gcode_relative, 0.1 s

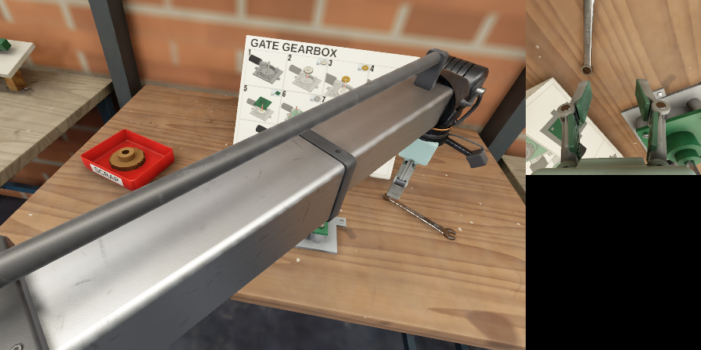R 931 -124 92, 0 0 -100, -99 -11 0, 54. Base. Camera 384 -172 512, 59 44 -68, 64 -76 6

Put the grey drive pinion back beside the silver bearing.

G91 G1 X-18.7 Y16.1 Z10.7 A0.0 B-0.1 C7.3 S54.5
